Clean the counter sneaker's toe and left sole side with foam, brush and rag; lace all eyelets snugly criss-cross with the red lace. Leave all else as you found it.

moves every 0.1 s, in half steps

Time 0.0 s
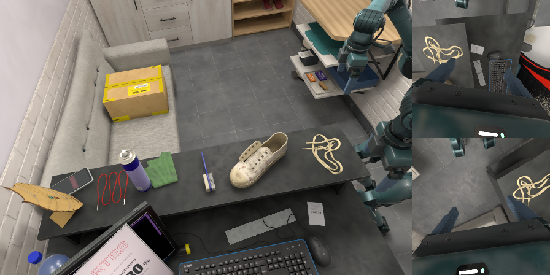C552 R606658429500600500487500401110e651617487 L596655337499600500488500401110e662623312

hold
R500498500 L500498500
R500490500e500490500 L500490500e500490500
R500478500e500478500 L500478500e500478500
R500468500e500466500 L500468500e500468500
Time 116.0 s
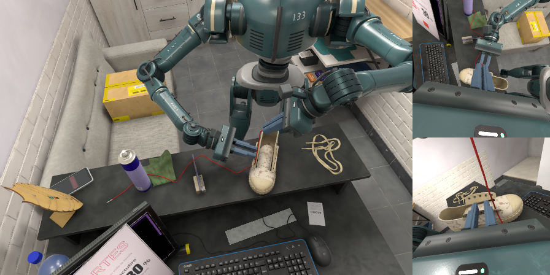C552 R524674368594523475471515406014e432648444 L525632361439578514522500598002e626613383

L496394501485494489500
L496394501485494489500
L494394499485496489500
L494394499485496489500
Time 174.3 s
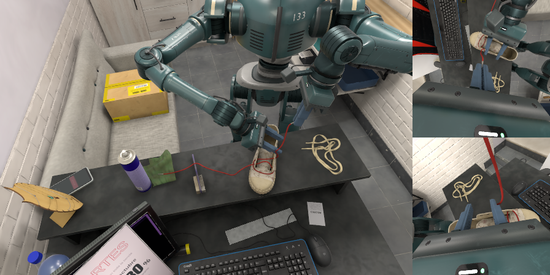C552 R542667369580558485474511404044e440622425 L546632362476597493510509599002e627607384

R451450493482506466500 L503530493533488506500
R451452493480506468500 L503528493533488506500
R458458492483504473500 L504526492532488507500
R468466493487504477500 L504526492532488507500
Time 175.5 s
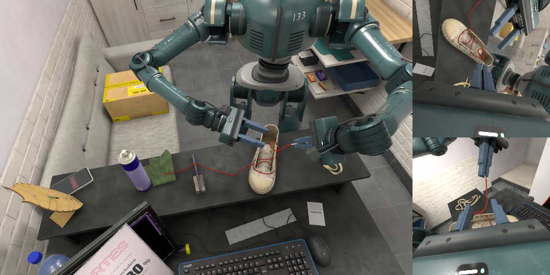C552 R529654367592529473471502404044e430635440 L548649358458574552488438578002e622625382

L497518502532488507500
L495518506533488506500
L494518509533488506500
L492516510532486504500
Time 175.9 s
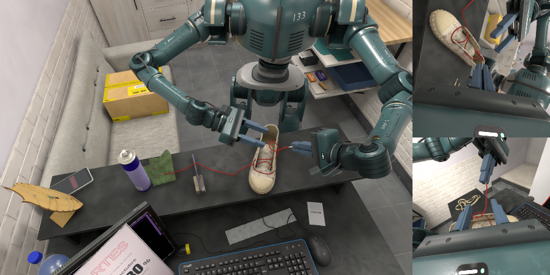C552 R529654367592529473471502404044e430635440 L547653359449557564485420559002e620631383

L492514513532486504500
L490512514532488507500
L490512514532488507500
R502498499 L490512517533488506500
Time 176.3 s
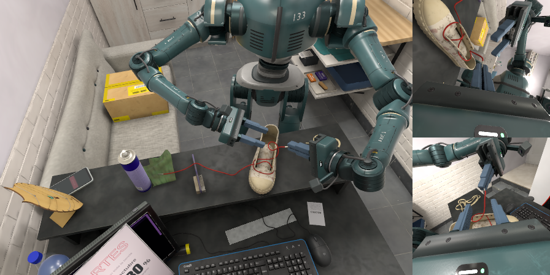C552 R529654367592529473471502404044e430635440 L545655362441538571484408536002e621638385

R517498496497502495500 L490512517533488506500
R534498489494502487500 L490510517532488507500
R538498488494502487500 L489510515531488506500
R531498488493502490500 L491508511526490506500
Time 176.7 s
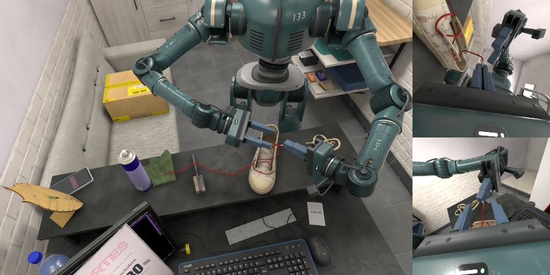C552 R535654366593523471470501405044e433640438 L542658365433518572486402511002e623646388

R519498492495502493500 L496504508515494504500
hold
hold
hold
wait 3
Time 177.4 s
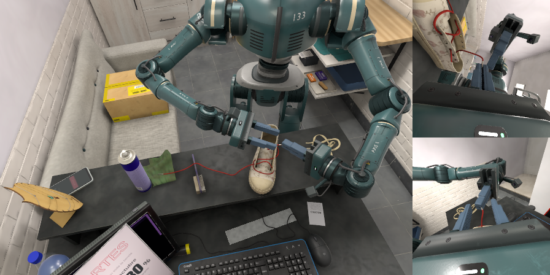C552 R537654365593519470469500405044e435642437 L542658366431512571487401504002e624648389

R503508501502496510500
R506516501505490521500
R506520501507488524500
R504524499506490523500
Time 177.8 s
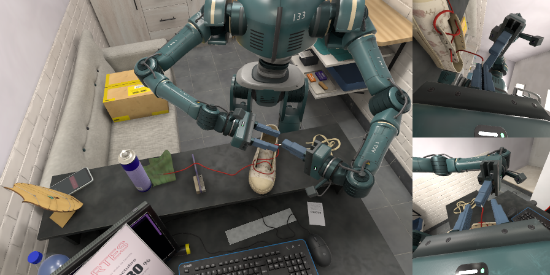C552 R538657365592531476475500403044e436636433 L542658366431512571487401505002e624648389

R500522500503494515500e507474483
R497520499502498506500
R497512499
hold
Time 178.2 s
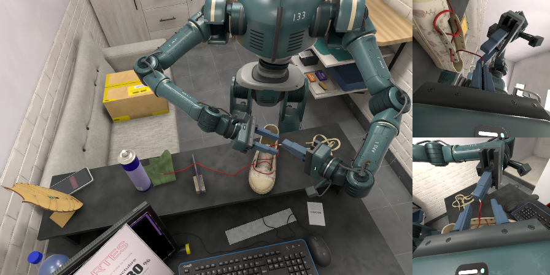C552 R538660365590538479477500403044e437633431 L542658366431512571487401505002e624649389

hold
R500500500500500500460
R500500500500500500460
R500500500500500500461
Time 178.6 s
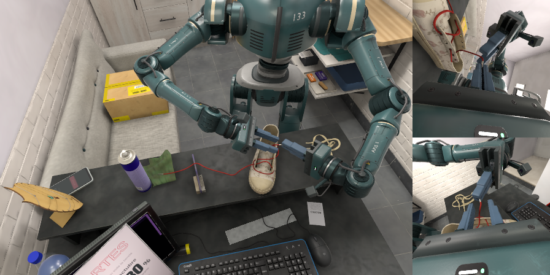C552 R538661365590538479477500403026e437633431 L542658366431512571487401505002e624648389

hold
hold
hold
hold
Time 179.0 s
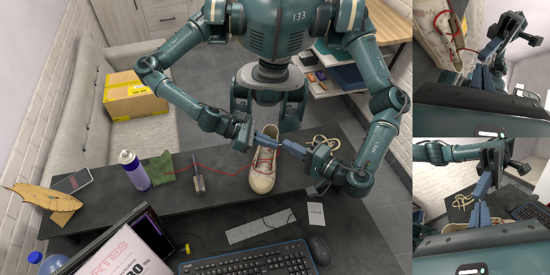C552 R538661365590538479477500403001e437633431 L542658366431512571487401505002e624648389

hold
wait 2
L500500500500500500512
hold
hold
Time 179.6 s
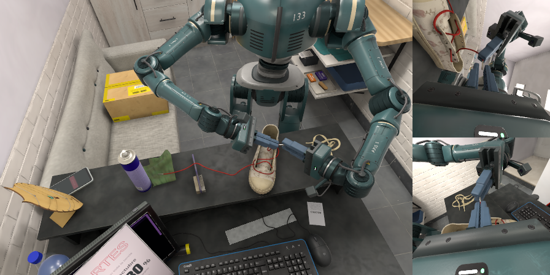C552 R538661365590538479477500403001e437633431 L542658366431512571487401505012e624648389

hold
hold
hold
hold
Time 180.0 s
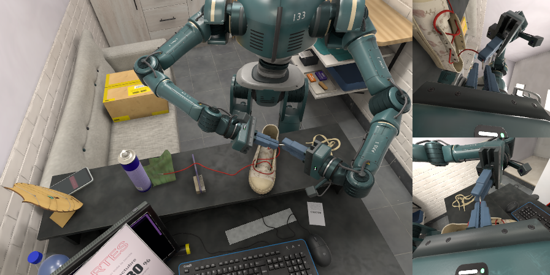C552 R538661365590538479478500403001e437633431 L542658366431512571487401505014e624649389

hold
L510500498500500500496
L528498495496500501500
R490502502502502499500 L526502499482502505500
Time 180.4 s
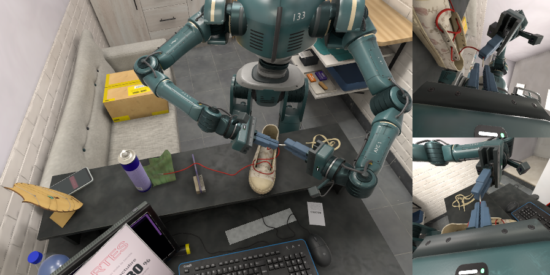C552 R538661365590538479477500403001e437633431 L545658366431513571487401506010e625648389

R469504507504502495500 L502508510462506512500
R445508512505504489500 L482514520445510516500
R424510516509506484500 L474516525438510519500e519494504
R413514519510508483500 L473516524436510520500e523494506
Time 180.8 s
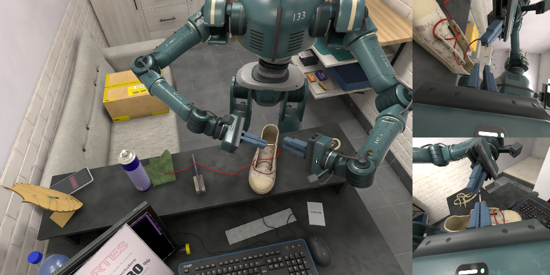C552 R527662367592532478475506403001e431638439 L543661369433530567500409541010e629647390

R408516518510508483500 L474516523436510520500
R425532518510506486500 L473516521436510520500
R453556516506504491500 L472514519436510520500
R479566512 L472514519436510520500
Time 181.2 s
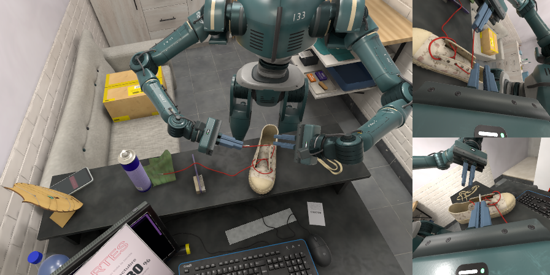C552 R512669371594524475471515405001e427643451 L537664374431549553517440578010e634647392

R493554507 L474514518438508519500
R501534504 L476514514443510513500
L482516505453510503500
L487526499468508496500
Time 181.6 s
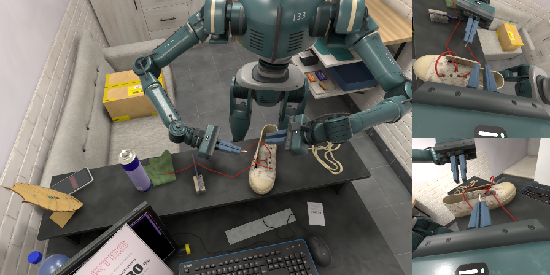C552 R511677372594524475471515405001e428647452 L532667377429561535528479594010e637648393

L491536494483504490500
R500502500 L492540496495502489500
L490538500
R500500500 L491530504
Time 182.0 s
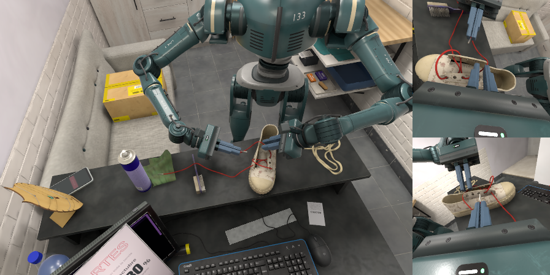C552 R511678372594524475471515405001e428647452 L529675376433568531529485595010e634649392

L492514503
L494502502499500503500
L494500502502498506500
L492498503504498509500
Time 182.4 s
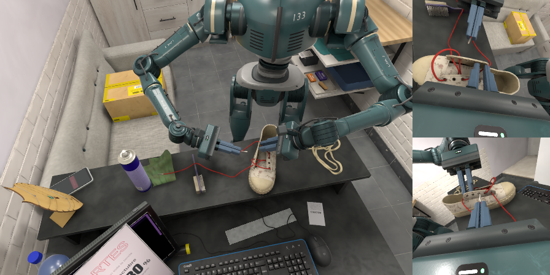C552 R511677372594524475471515405001e428647452 L528677377432567531529485595010e633650393

L491498504502498510500
L490498502502498510500
L491500504504498509500
L493498500503500508500
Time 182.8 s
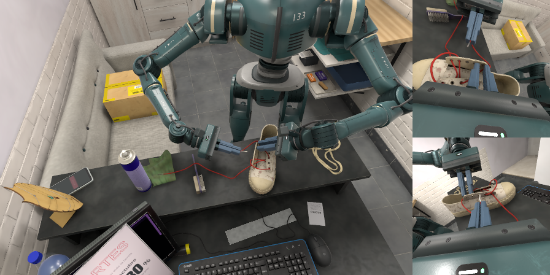C552 R511677372594524475471515405001e428647452 L526677378427561532529485595010e633653394

L496498501
R503504508 L498498497
R508512519 L496500488
R511516526 L495502482
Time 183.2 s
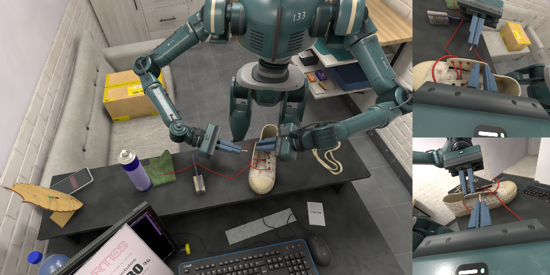C552 R512678374594524475471515405001e428647453 L525676377426558532529485594010e632654394

R513514525 L495502482
R511508516 L497502485
R511504505
R509500499 L499500498
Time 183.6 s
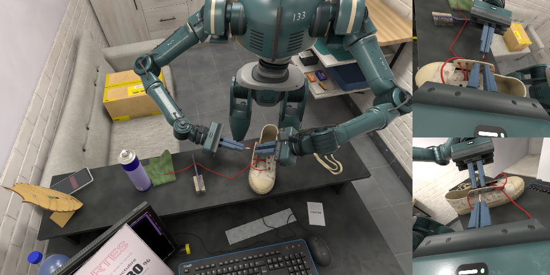C552 R514681377594524475471515406001e427648455 L524677374426558533529485594010e631653393

hold
hold
hold
hold
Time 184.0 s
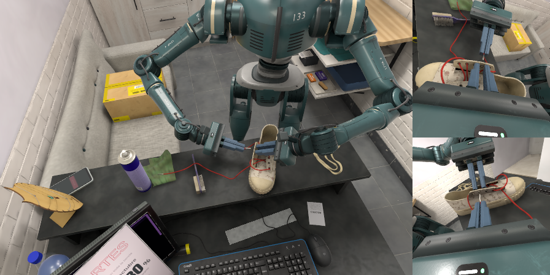C552 R515680377594524475471515405001e428648455 L524677374426558532529485594010e630653393

hold
hold
hold
hold
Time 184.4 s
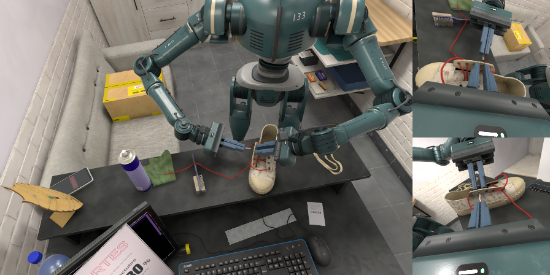C552 R515680377594524475471515405001e428648455 L524677374426558532529485594010e630653393

hold
hold
L511480495
L525458490499500498500
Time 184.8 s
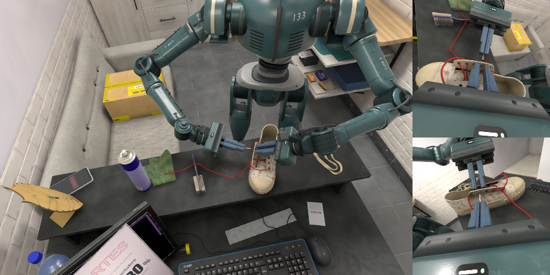C552 R515680377594524475471515405001e428648455 L524677374426558533529485594010e631653393

L540450484494500492500
R501496502 L549456483490502482500
R507480510 L553466482487502475500
R515462519 L550480485484502470500
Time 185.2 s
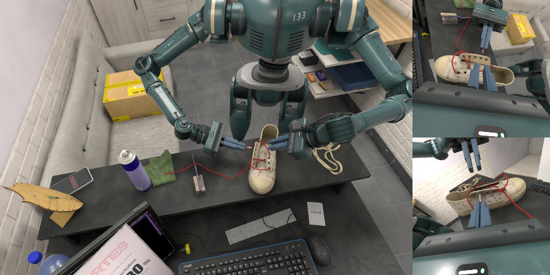C552 R515679378594524475471515405001e427647455 L535666370433569529528488595010e636644391

R524440527e483464507 L547490484483504468500
R528422529e482454505 L538496481483504468500
R531410517 L531502474478504462500
R533404499 L523508467476506455500
